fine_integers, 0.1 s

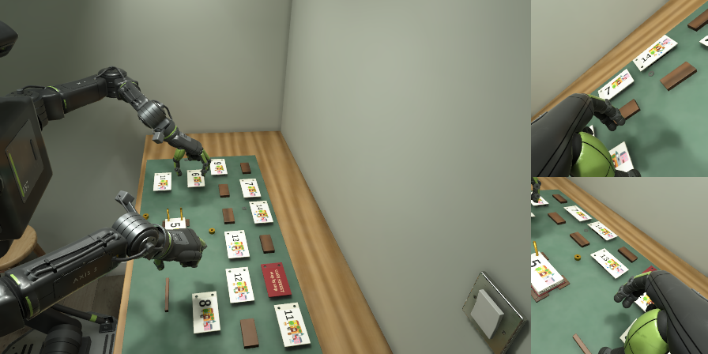R 440 -220 949, -14 31 -94, 91 42 0, 60, tips 15 9 124, 23 84 126, 6 84 125, -10 40 66, -21 39 60. L 484 194 924, 0 0 -100, -100 -1 0, 60, tips 15 -9 124, 24 -84 125, 7 -84 125, -10 -40 66, -21 -39 60. Base. Camera 482 -882 1587, 19 82 -53, 98 -19 6
43985,-22049,94919,-15217,-23948,-2679,6035,1453,889,12424,2345,8410,12551,649,8438,12537,-985,4025,6640,-2098,3886,5960,48388,19438,92374,-22304,22121,-54,5968,1509,-948,12401,2382,-8382,12542,655,-8450,12514,-988,-4035,6619,-2149,-3887,6001,0,0,0

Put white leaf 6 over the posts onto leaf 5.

43987,-22042,94910,-15211,-23950,-2676,6059,1460,893,12426,2346,8428,12546,646,8456,12540,-993,4039,6573,-2071,3879,5965,49384,23541,91256,-22304,22098,-45,5973,1514,-958,12403,2380,-8402,12542,652,-8517,12479,-988,-4037,6624,-2129,-3899,5943,-1,-5,1
